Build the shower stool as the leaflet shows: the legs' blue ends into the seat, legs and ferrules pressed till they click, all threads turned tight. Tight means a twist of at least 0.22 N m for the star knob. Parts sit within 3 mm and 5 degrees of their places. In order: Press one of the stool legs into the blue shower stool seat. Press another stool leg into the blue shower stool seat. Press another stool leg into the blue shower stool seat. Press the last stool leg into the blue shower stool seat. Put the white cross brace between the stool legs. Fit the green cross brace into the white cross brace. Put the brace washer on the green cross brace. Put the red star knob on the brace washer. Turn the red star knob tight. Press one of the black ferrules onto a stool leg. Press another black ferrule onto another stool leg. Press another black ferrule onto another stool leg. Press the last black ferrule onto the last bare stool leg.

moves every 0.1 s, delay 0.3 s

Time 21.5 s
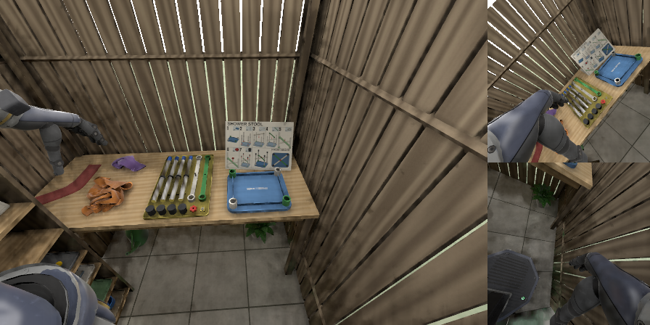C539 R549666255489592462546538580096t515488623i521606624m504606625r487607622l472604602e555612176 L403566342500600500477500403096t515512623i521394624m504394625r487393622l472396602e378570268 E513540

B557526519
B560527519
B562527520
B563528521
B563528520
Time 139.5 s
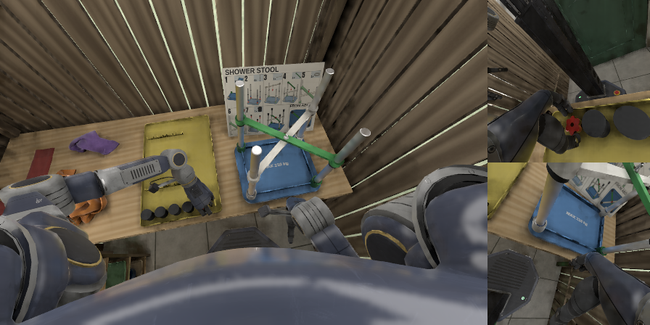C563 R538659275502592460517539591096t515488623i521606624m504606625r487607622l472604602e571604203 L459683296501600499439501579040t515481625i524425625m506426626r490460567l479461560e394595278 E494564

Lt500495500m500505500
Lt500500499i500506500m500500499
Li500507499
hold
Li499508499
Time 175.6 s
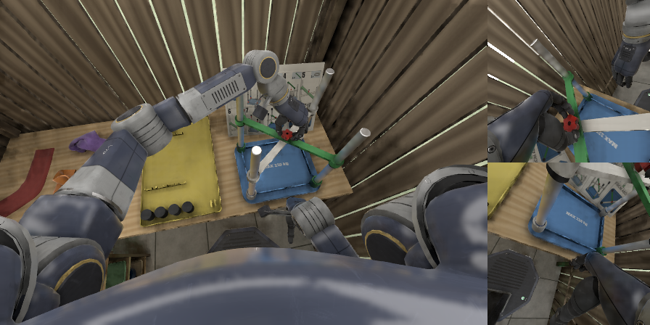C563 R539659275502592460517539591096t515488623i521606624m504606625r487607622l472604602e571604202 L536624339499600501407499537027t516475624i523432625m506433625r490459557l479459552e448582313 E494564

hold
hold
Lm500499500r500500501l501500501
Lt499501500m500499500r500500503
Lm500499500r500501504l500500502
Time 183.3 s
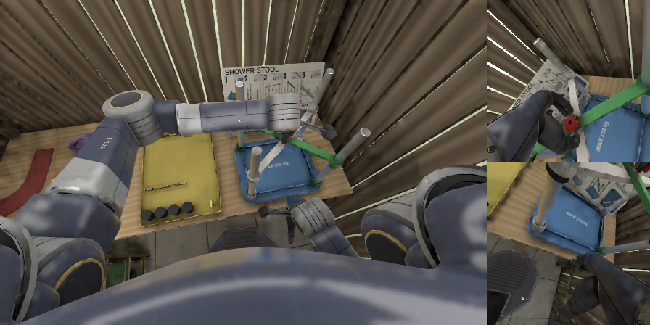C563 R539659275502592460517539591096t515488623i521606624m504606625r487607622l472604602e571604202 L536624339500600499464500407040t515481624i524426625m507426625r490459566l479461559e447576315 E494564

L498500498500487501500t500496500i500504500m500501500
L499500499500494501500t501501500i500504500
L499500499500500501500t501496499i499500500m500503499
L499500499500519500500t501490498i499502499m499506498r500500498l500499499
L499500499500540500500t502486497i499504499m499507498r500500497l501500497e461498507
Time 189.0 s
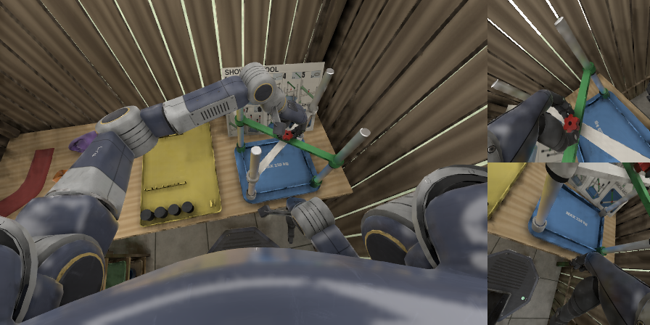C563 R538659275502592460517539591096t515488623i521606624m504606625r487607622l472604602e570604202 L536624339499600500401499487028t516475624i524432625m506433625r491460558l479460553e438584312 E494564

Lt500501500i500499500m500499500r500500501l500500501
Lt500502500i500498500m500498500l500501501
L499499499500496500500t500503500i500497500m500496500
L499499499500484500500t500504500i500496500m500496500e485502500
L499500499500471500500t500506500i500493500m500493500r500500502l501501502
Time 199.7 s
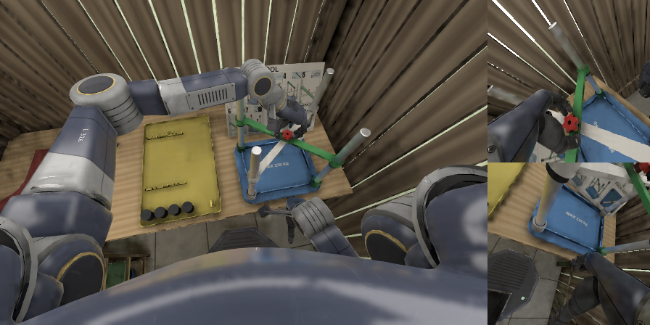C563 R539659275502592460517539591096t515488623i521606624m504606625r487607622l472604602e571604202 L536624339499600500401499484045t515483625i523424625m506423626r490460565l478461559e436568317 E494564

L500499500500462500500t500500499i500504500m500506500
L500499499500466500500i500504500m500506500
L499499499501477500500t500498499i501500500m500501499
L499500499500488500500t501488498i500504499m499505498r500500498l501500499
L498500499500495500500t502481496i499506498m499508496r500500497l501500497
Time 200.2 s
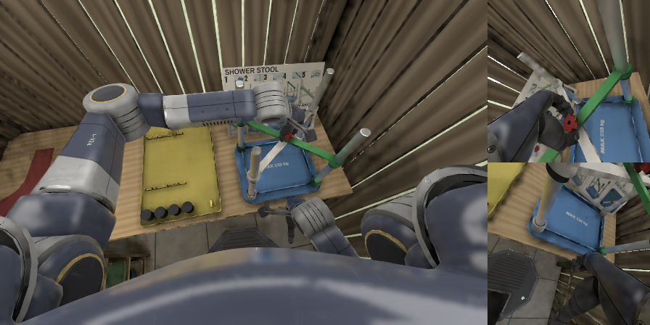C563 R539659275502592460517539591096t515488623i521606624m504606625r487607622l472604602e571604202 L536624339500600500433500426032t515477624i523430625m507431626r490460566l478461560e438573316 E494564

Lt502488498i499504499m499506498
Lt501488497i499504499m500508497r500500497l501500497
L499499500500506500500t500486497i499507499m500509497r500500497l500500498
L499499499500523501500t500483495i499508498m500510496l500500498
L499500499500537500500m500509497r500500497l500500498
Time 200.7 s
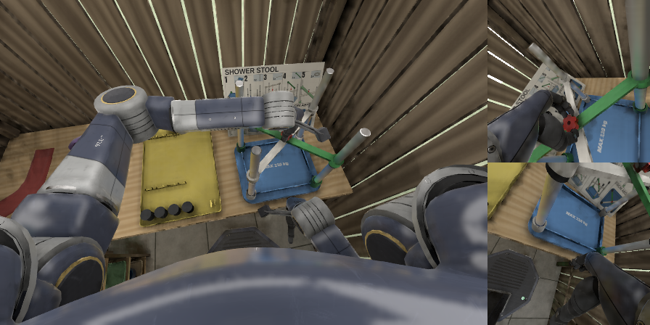C563 R538659275502592460517539591096t515488623i521606624m504606625r487607622l472604602e570604202 L536624339500600500446500416027t516474624i523431625m506431625r490460563l479461557e442574316 E494564

L498500500500541500500t499482495m500509497l500499498e482495499
L499499500500539499500t498479493i499508498m500510496r500499497l500499498
L500499500500532499500t498477492i499510497m500512495l500499498
L500499499500523499500r499499498l500499498
L500499499500519499500t497478492m499511496
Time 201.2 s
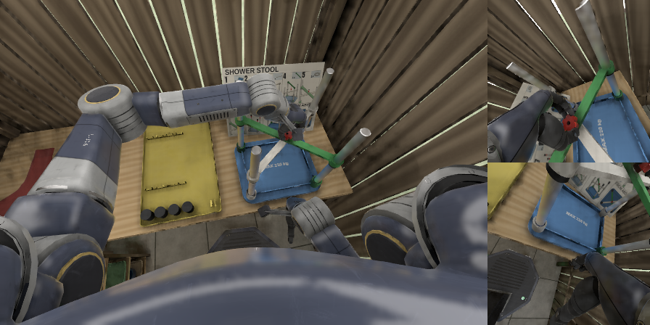C563 R539659275502592460517539591096t515488623i521606624m504606625r487607622l472604602e571604202 L536624339499600500411499454024t518472624i523433625m506433625r491460559l479460554e436573316 E494564

L500499499500518499500r499499499l500499499
L500499498500518499500
L501499498500518500500t496479493i499507499m501512496r500498499e508502500
L501499498500518500500
L500499498500518500500
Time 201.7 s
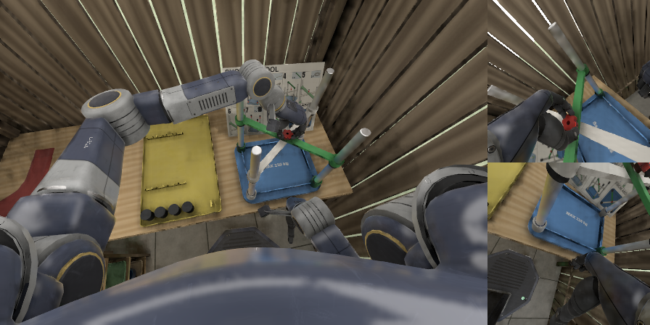C563 R538659275502592460517539591096t515488623i521606624m504606625r487607622l472604602e571604202 L536624338500600500400500494022t518471623i524435624m505433625r490458557l478458551e436575315 E494564

L500499498500518500500t495478492
L500499498500518500500
L500499498500517500500e514496502
L500499498500517500500t494479492
L500499498500518500500
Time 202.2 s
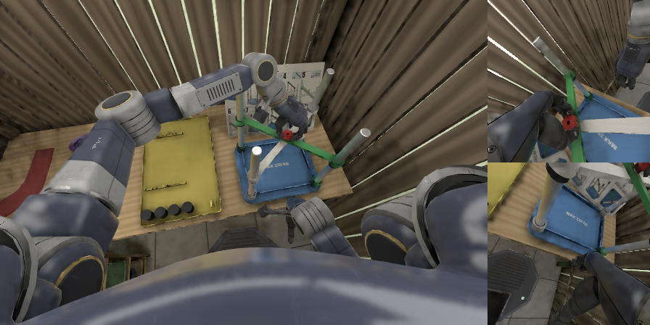C563 R539659275502592460517539591096t515488623i521606624m504606625r487607622l472604602e571604202 L536624338500600500404500527022t518471624i524435625m506433625r490457556l478458551e442576315 E494564

L500499498500518500500
L500499498500518500500t492479492
L500499498500518500500
L501499498500512500500
hold
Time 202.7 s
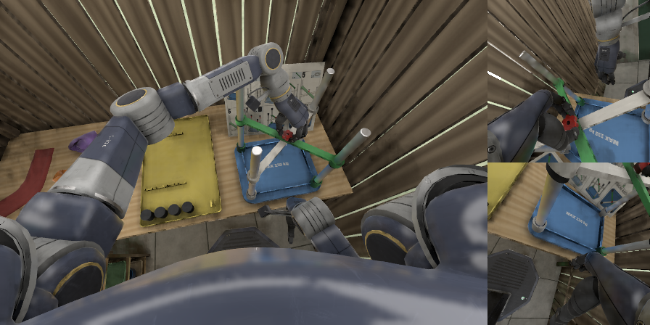C563 R539659275502592460517539591096t515488623i521606624m504606625r487607622l472604602e571604202 L535624338500600500417500555022t518471623i524435625m506433625r490457556l478458551e450575316 E494564

hold
Lt490479492i499506498
Lt494483494i499505498m500510496
Lt496493498i500502499m500504499
Lt500501500i500499500m500499500
Lt500502500i500498500m501498500
Lt499503500i500497500m501496500
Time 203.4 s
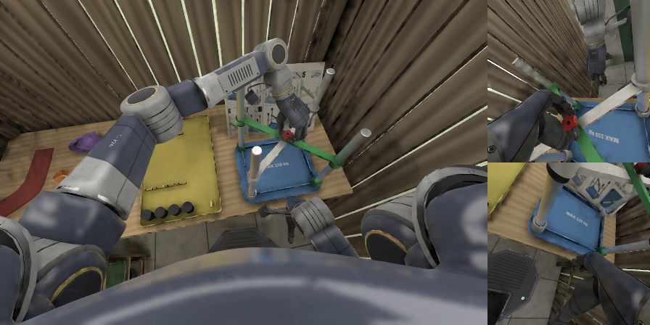C563 R539659275502592460517539591096t515488623i521606624m504606625r487607622l472604602e571604202 L536624338500600500425500566022t518471623i524435624m505433625r490457556l478458551e455574315 E494564

Lt499503500i500495501m500495500
Lt497508500i500492501m500492500r500500503l500500502
Lt496509500i500493500m500495500r500501504l500501504
Lt496508500i500495500m501497500r500504505l501503504
Lt498502500r500502505l501502505
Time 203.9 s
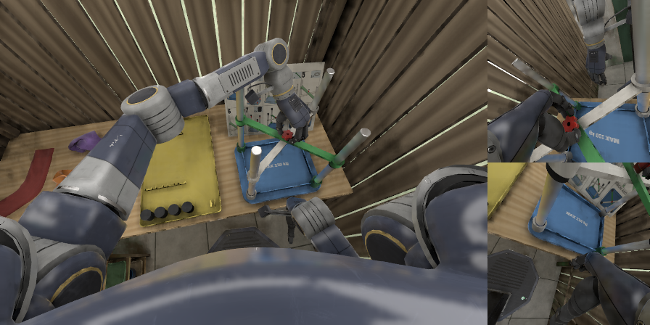C563 R538659275502592460517539591096t515488623i521606624m504606625r487607622l472604602e570604202 L536624338500600500425500566032t519476624i524431625m505428625r490457556l478458551e455573316 E494564

L499498499r500500504l500500503
L498488499r500499503l500500503
L498475498r500500502e497486504
L493470498501497500500r500500502
L487472497500493500500r500501501l501500501
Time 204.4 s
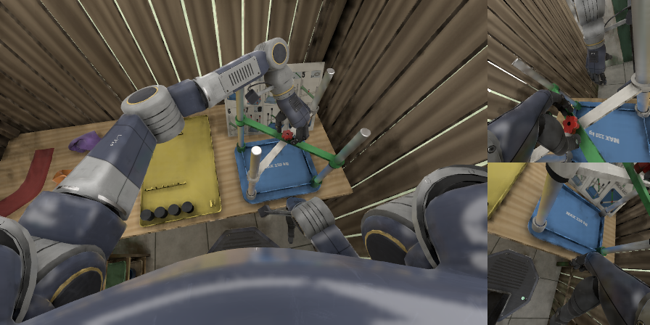C563 R538659275502592460517539591096t515488623i521606624m504606625r487607622l472604602e570604202 L536623338500600500425500566044t515483624i524425625m506424625r490459563l478460557e455573316 E494564

L477479496500488500500i500499500r500501501
L469488495500483500500
L464493494500481500500e450505494
L464494493499481500500e451501491
L465494493499481500500
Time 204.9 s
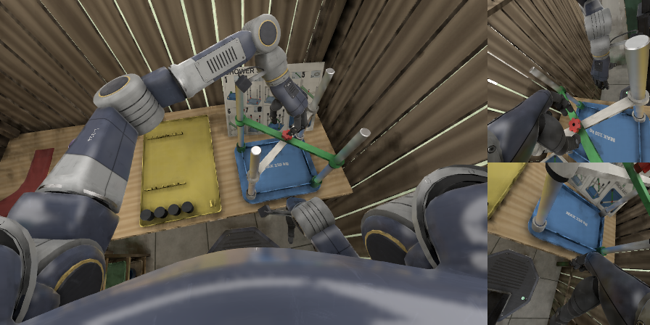C563 R538659275502592460517539591096t515488623i521606624m504606625r487607622l472604602e570604202 L528610337500600501417499555044t515483624i524424625m506424625r490460566l479461559e445569317 E494564

L464495493500482500500t500504500i500496500m500496500
L458498492501485499500
L451503490502489498500e451510471
L448509487503496497500e453514465
L448514485504503497500e459519461
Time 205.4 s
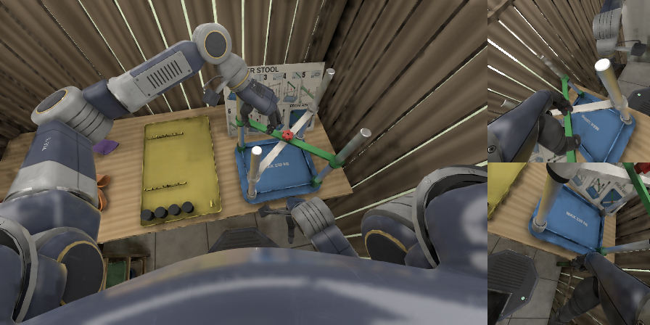C563 R538659275502592460517539591096t515488623i521606624m504606625r487607622l472604602e571604202 L509607334500600501403500523048t515485624i524422625m506422625r490460566l479461559e419571311 E494564

L450517485505508497500e465521458
L451518485505510497500e471521456
L453521483505510496500e476522453
L455525481506510496500e481522451
L459529477506511496500e486521450
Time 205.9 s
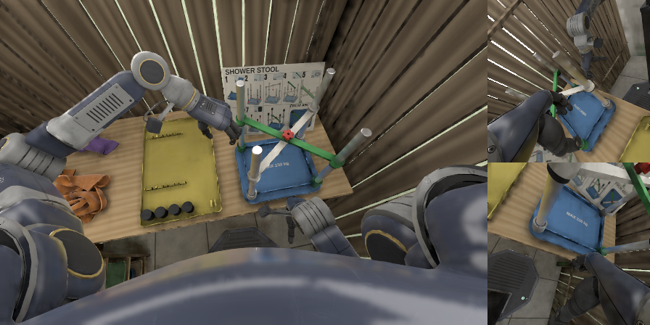C563 R539658275502592460517539591096t515488623i521606624m504606625r487607622l472604602e571604202 L481614328507599508403505524052t515487624i524420625m506420625r490460566l479461559e395580292 E494564

L463532474505511496500
L469535472505511496500
L474537470506511497500
L479539468506510497500e503513455
L483540467505510497500
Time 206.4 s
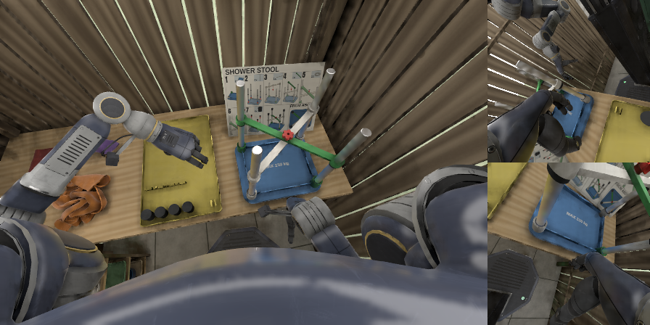C563 R539659275502592460517539591096t515488623i521606624m504606625r487607622l472604602e571604202 L459629317518597517410510543052t515487624i524420625m506420625r490460566l479461559e385592264 E494564

L484540467505510497500
L485541468505510496500
L489541474504508497500
L492540482502505498500e506504486
L496533490501503499500
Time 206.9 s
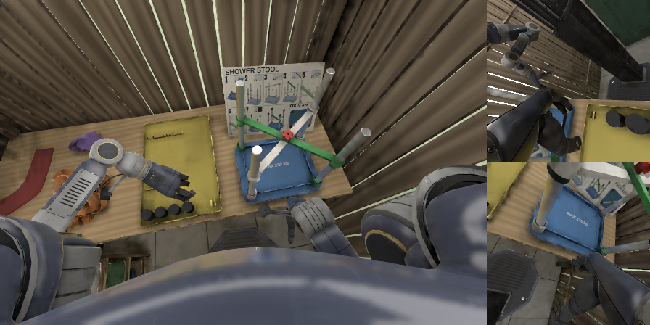C563 R539659275502592460517539591096t515488623i521606624m504606625r487607622l472604602e571604203 L448651300529593523420510560052t515487624i524420625m506420625r490460566l479461559e388600239 E494564

L498525496
L500514499
hold
hold
hold
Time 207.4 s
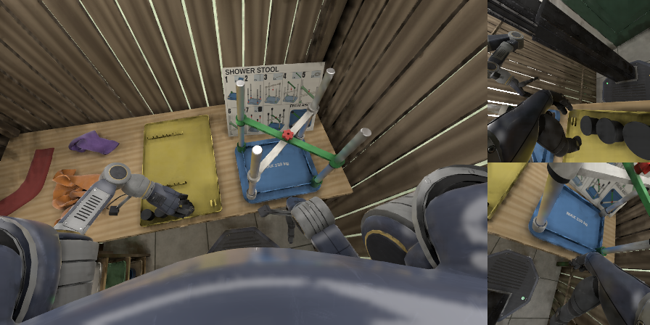C563 R539659275502592460517539591096t515488623i521606624m504606625r487607622l472604602e571604203 L445669293533591524425510566052t515487624i524420625m506420625r490460566l479461559e392604231 E494564

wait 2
L501500500
hold
L501499500
L501499500
hold
L500501500
L500509500
L501519500
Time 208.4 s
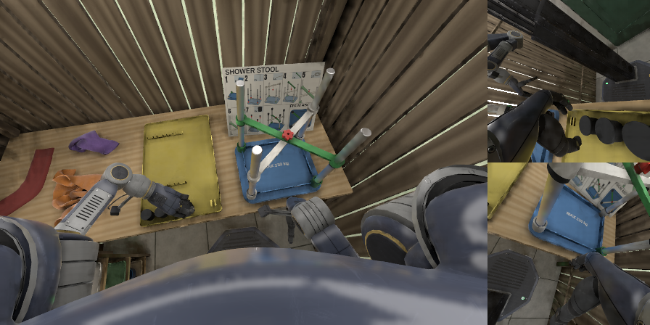C563 R539659275502592460517539591096t515488623i521606624m504606625r487607622l472604602e571604203 L446669293533591524425510566052t515487624i524420625m506420625r490460566l479461559e392604232 E494564

L501523500
L501521500
L500517499
L501512499
L501506499
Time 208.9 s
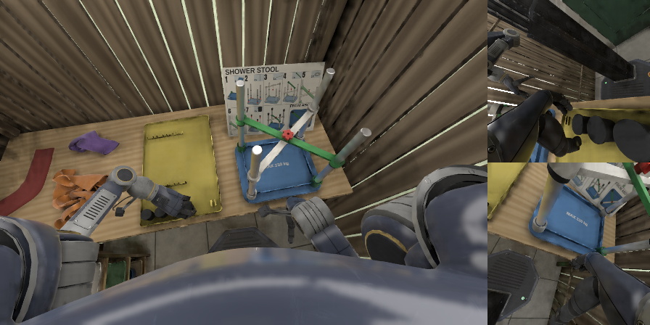C563 R539659275502592460517539591096t515488623i521606624m504606625r487607622l472604602e571604203 L446676293533591524425510566052t515487624i524420625m506420625r490460566l479461559e394606233 E494564

hold
hold
Lt500496500i499503500m500503500
L500500500t500494500i499505500m500505500
Li500505500m500505500
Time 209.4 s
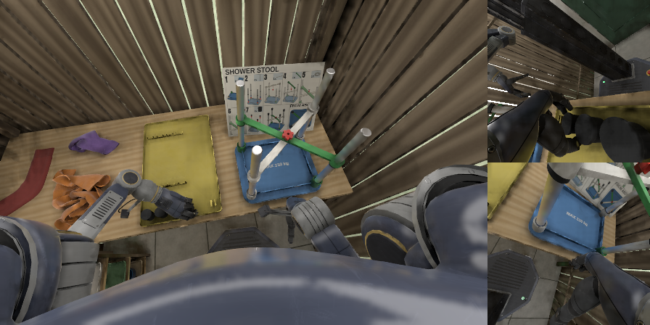C563 R539659275502592460517539591096t515488623i521606624m504606625r487607622l472604602e571604203 L446682293533591524425510566052t515487624i524420625m506420625r490460566l479461559e396608234 E494564

Lt500496500i500504500m500505500
Lt500497500i500504500m500505500
Lt500497500i500504500m500505500
Li500504500m500505500
Lt500497500i500504500m500505500
Lt500501500i500504500m500499500
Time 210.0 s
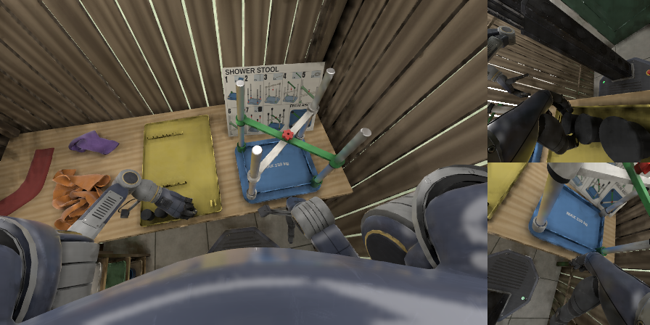C563 R539659275502592460517539591096t515488623i521606624m504606625r487607622l472604602e571604203 L445682293533591524425510566039t515480624i524426625m506427625r490460566l479461559e396608234 E494564

Li500504500m500499500
Li500502500
Lt500494500i500501500m500504499
Lt500490499i500501500m500506499r500500497l500500497
Lt500492499m500504499
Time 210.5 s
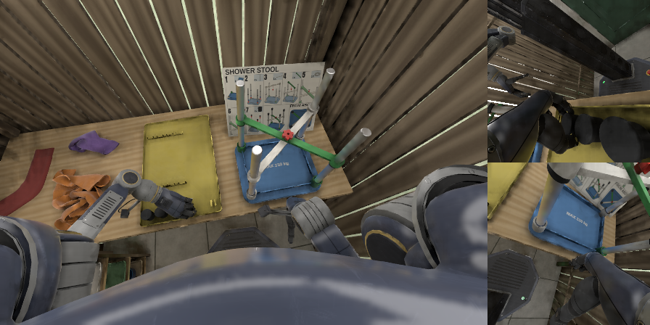C563 R539659275502592460517539591096t515488623i521606624m504606625r487607622l472604602e571604203 L446682293533591524425510566035t515480624i524432625m506429625r490460566l479461559e396608234 E494564

Lt501493499i499503499m500504499r500500497
Lt501492499i499504499m500505499r500500497l501500498
Lt501491498m500505498l501499498
Lt501489498i500505499m500507498r500500497l501499498
Lt501488498r500500497l500500498
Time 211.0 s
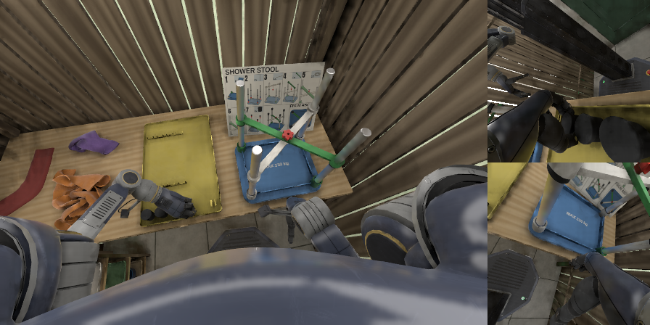C563 R539659275502592460517539591096t515488623i521606624m504606625r487607622l472604602e571604203 L445682293533591524425510566032t515478624i524432625m506431625r490460563l479461557e396608234 E494564

L501498499i499506499l500500498
L501487499t501488498r500499497l500500498
L501473500l500499498
L502464503500499500500t501487497
L505459505500498500500r500499499l500499499e490489498
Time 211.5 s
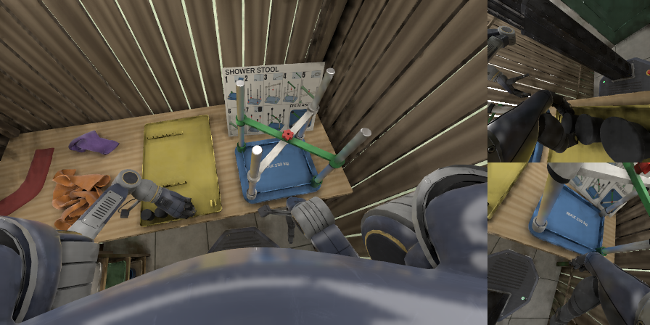C563 R539659275502592460517539591096t515488623i521606624m504606625r487607622l472604602e571604203 L446681293533591524425510566031t515478624i524433625m507432625r490460559l479460553e396608234 E494564

L508455510500496500500t501486497m499507498l500499499e490490503
L512453514499495500500t501485497i499507498r499498499e492493507
L514452516499495500500e493494512
L515452516500495501500e493494515
L515452516500494500500e493494518
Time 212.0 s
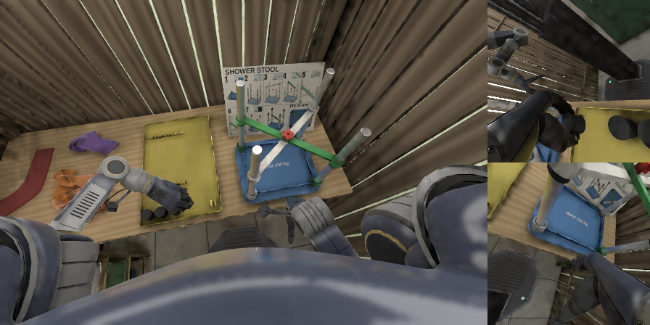C563 R539659275502592460517539591096t515488623i521606624m504606625r487607622l472604602e571604203 L448659297532591525422510562031t516478624i523433626m506432625r490459556l478458551e391603233 E494564

L514451516500494500500e492492521
L514451516500494500500e492490525
L514452516500494500500e492488528
L514452517500494500500e491485531
L515452517501495500500e492481534
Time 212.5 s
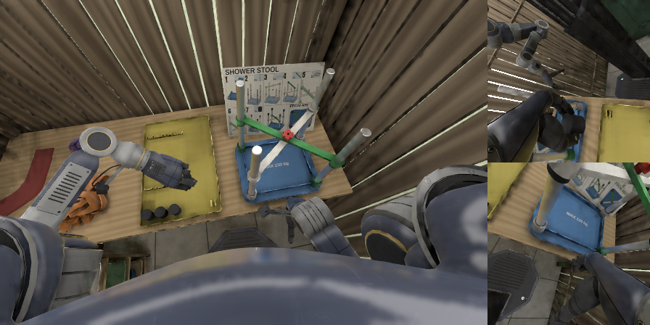C563 R539659275502592460517539591096t515488623i521606624m504606625r487607622l472604602e571605203 L455633306528592527416510554030t516478624i523433625m506432625r490458556l478458551e387600242 E494564

L515452517501495500500e493477535
L514451517500494500500e495474536
L515452517500494500500e497471536
L517453518500494500500e499469536
L521455519500493500500e503468537
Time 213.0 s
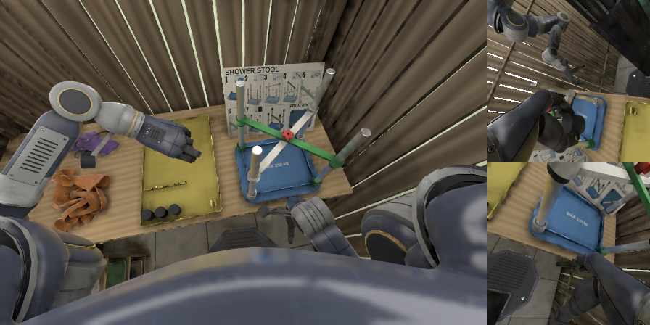C563 R539659275503592460517539591096t515488623i521606624m504606625r487607622l472604602e571604202 L463607315524592530411509545030t516478624i523433625m506432625r490458556l478458551e383590260 E494564

L526459521500493500500e508466539
L532464522500494500500e514466540
L537470523501493500500e520468539
L542477524501493500500e525472538
L545484523501493500500e529475536
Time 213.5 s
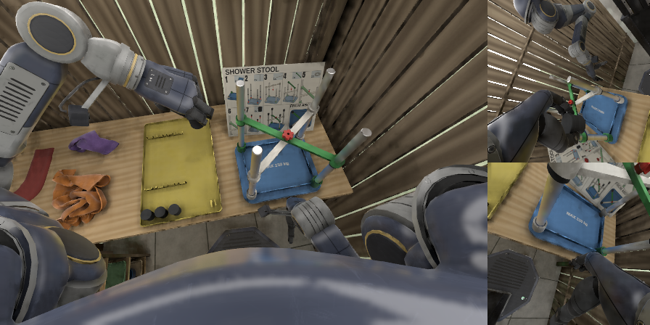C563 R539658275503592460517539591096t515488623i521606624m504606625r487607622l472604602e571604202 L474583326520593532406508534030t516478624i523433625m506432625r490458556l478458551e384572281 E494564

L546491523500494500500e530479532
L547497523500494500500e534483530
L547501523501494500500e536487527
L547502523501494500500t500485497r500499500e540488525
L547502522501494500500e541490522
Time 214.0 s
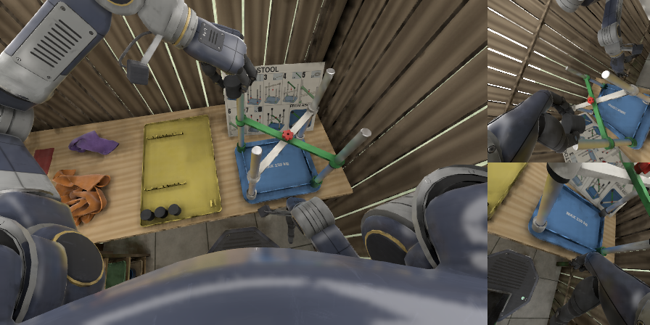C563 R539659275502592460517539591096t515488623i521606624m504606625r487607622l472604602e571604202 L497573339515593533403508522030t516478624i523433625m506432625r490458556l478458551e398556301 E494564

L548503522501494500500e543490519
L547503523501495500500e545490516
L547503523501495500500
L547503523501494500500
L547503523501494500500
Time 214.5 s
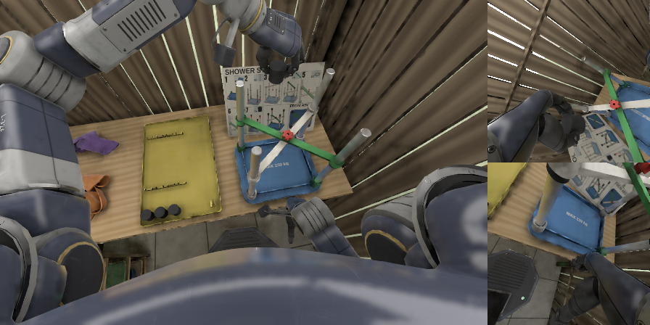C563 R539659275502592460517539591096t515488623i521606624m504606625r487607622l472604602e571604202 L524574351511593534401507512030t515478624i523433625m506432625r490457556l478458551e420549314 E494564

L546503523500494501500e556495502
L545503522500494501500e557494497
L541506520501495500500e552498493
L535511518502496500500
L523515513
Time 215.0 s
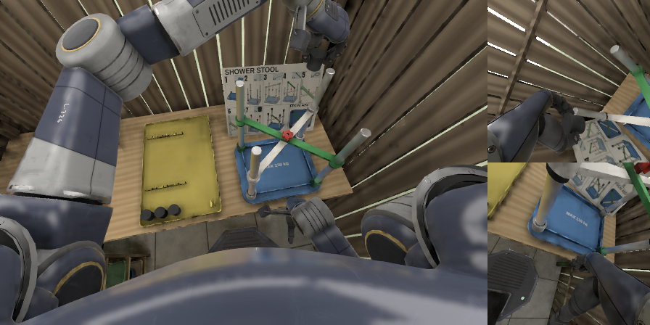C563 R538659275502592460517539591096t515488623i521606624m504606625r487607622l472604602e570604202 L550575364506594534400507501030t515478624i523433625m506432625r490457556l478458551e449546318 E494564

L512517507
L503512504
hold
hold
hold
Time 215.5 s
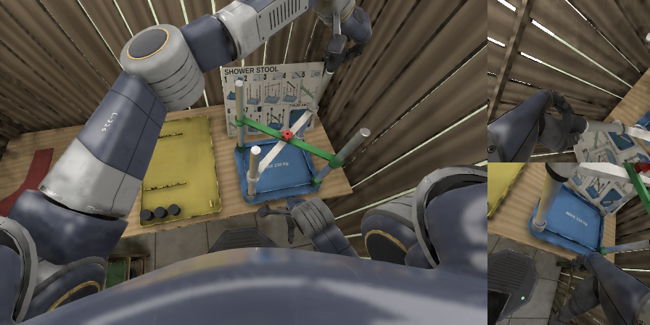C563 R538659275502592460517539591096t515488623i521606624m504606625r487607622l472604602e570604202 L564581371505593536400506496030t515478624i523433625m506432625r490457556l478458551e471547314 E494564

hold
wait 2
L498499498
hold
L498499498
hold
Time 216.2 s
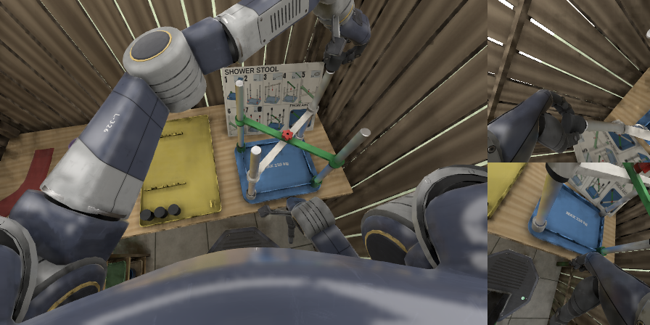C563 R538659275502592460517539591096t515488623i521606624m504606625r487607622l472604602e570604202 L564582372505593536400506496030t515478624i523433625m506432625r490457556l478458551e471548314 E494564

hold
L499504499499500500500
L499509499
L499510498499500500500
L499507498
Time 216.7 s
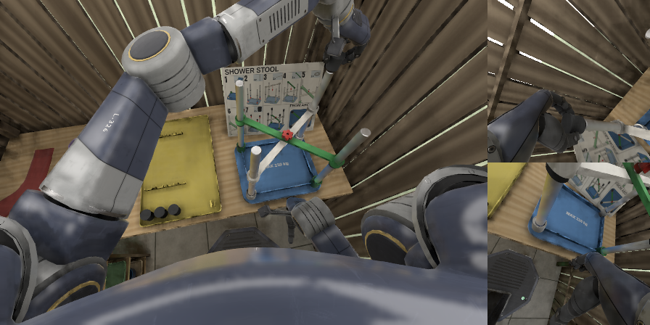C563 R538659275502592460517539591096t515488623i521606624m504606625r487607622l472604602e570604202 L564582371505593536400506496030t515478624i523433625m506432625r490457556l478458551e471548314 E494564

L499504498
hold
hold
hold
L499505499t502475493i499511497m500511496l500500501
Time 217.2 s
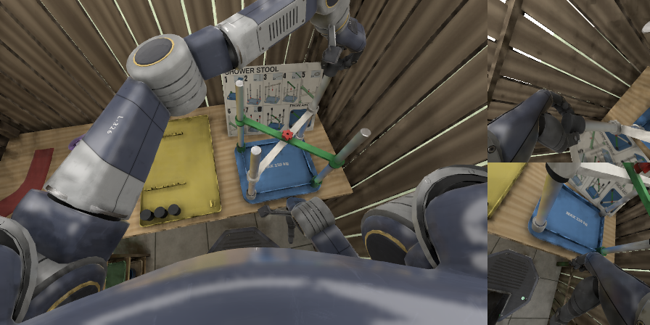C563 R538659275502592460517539591096t515488623i521606624m504606625r487607622l472604602e570604202 L564586371505594535400506496030t515478624i523433625m506432625r490457556l478458551e471550314 E494564

L499512499t504463486i498518494m500517493r500500501
L499513498t504461484i498519493m499519492
L499510498t504461484i498520493m499520492r500500499
L498509499r500500499l501500499
L498512499
L499515499
